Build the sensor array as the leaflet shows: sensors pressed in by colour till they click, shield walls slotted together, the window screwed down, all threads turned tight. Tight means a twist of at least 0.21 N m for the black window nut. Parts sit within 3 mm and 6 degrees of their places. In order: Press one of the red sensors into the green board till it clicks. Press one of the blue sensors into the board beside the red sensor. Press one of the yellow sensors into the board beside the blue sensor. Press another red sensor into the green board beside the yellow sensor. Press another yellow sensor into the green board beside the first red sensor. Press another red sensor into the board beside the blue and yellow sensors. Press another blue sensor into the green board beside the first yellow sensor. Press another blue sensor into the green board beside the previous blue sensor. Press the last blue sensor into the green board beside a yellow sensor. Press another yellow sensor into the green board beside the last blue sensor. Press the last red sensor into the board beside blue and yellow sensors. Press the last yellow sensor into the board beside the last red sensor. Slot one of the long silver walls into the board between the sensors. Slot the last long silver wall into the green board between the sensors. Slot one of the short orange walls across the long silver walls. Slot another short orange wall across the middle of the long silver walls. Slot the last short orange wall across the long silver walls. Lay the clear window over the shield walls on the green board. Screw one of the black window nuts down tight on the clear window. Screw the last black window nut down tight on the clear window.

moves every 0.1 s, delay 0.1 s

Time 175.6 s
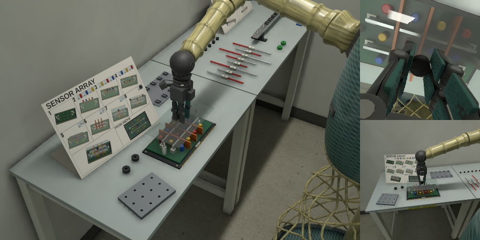C540 R502735541500600500552500585023e569644635

R501510500500499500500
R500509500
R500506500
R500502499500501500500
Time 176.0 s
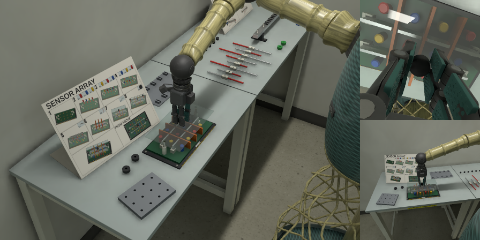C540 R502739541500600500551500586023e569646635

R501501499500502500500
hold
R500500500500501500500
R500500500
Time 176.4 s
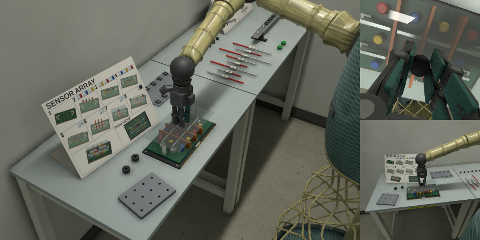C540 R502740541500600500553500585023e569646635

hold
R501500499500499500500
R500500499499498500500
R500500500
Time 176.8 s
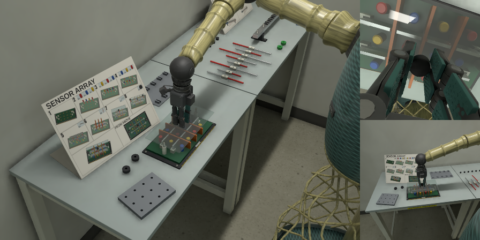C540 R502740540500600500552500586023e569646635

R500500500
R501500499
R501501499
R500501500501500500500
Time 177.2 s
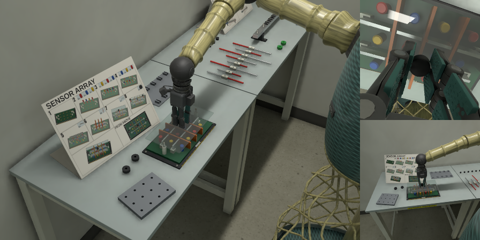C540 R502741541500600500552500586023e569647635

R500500500
hold
hold
R500502499
R500506499
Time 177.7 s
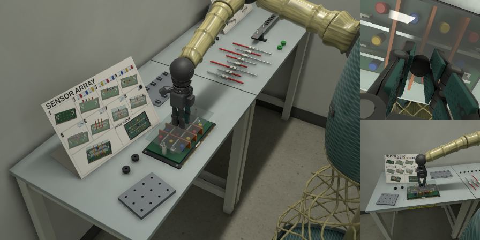C540 R502741541500600500552500586023e568647634

R500509500500501500500
R500508500
hold
hold
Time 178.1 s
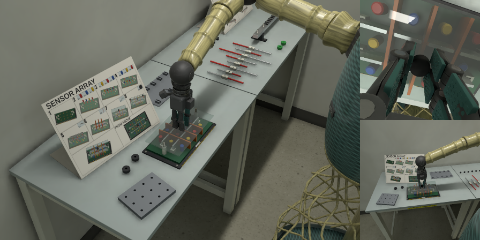C540 R502745541500600500552500585023e568648634

hold
hold
R501501500500500500515
hold
hold
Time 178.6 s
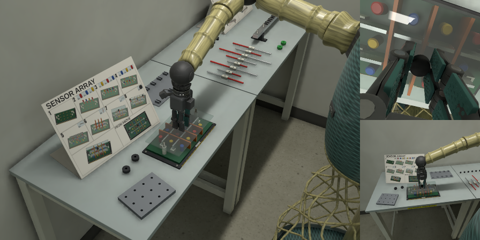C540 R502745541500600500552500585036e568648634

hold
R500495499
R500487499
R498478498500499500500
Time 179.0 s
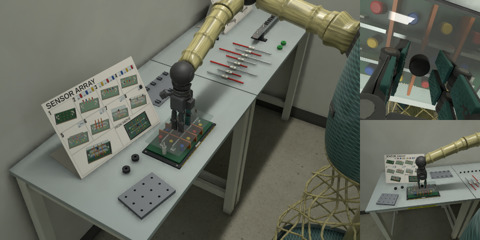C540 R502744540500600500552500585038e568647634

R495469495500496500500
R486471486500494500505e493490490
R473480474500491500500e481498477
R464492466500489500500e472502465
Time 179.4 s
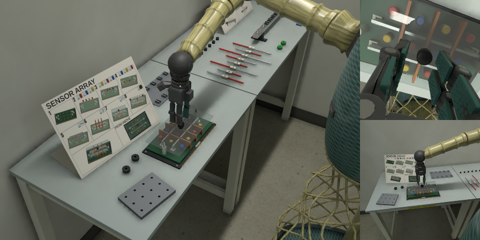C540 R499733538500600500548500588040e567643632

R460499462500489500500
R461503462500489500500
R461504462500489501500
R460504462500489501500
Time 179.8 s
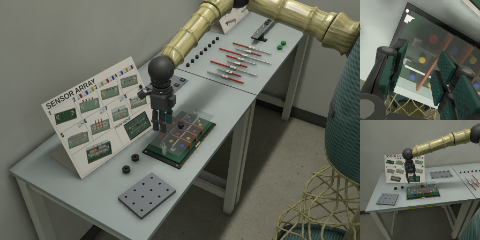C540 R481732521501600500531500595043e551646610

R460504462500489501500
R461507463500489501500
R461509463500488502500
R465517467500489502500
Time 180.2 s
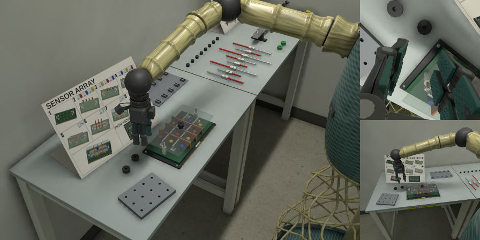C540 R463734505501600500514500599043e541651589

R472529474500489501500
R482533483500491501500
R492527493500494502500
R498517499500496502500
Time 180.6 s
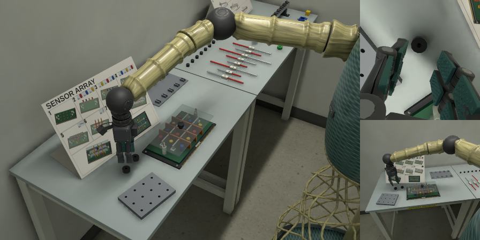C540 R453744495501600500501500600043e537659577

hold
hold
hold
hold
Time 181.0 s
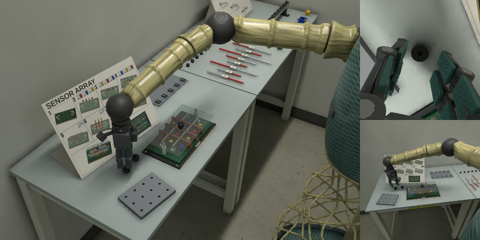C540 R452748495500600500497500600043e537661576

hold
R501500500
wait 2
R500500501
hold
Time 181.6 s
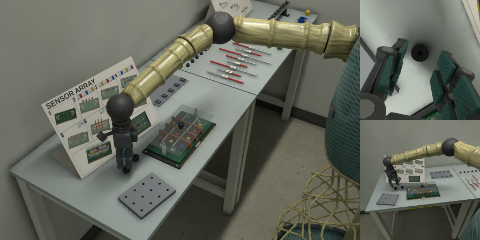C540 R453748495500600500497500600043e537661576

R500501500
R500506499500499500500
R500512499500497500500
R500518500500497500500
